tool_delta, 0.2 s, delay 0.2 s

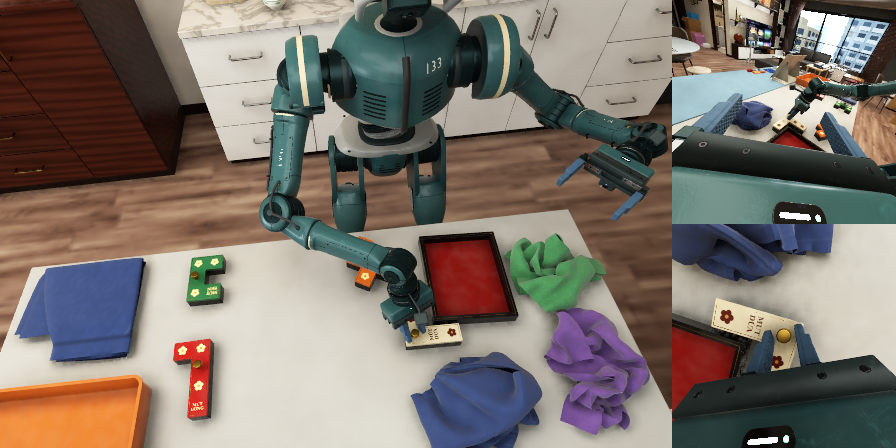R 119 973 379, 20 93 -31, -84 0 -53, 30. L 464 706 550, -78 7 -63, -63 2 78, 110. Base. Camera 1785, -5 81 58, 100 6 0

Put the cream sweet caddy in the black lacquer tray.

R500500500500500500479 B500500500
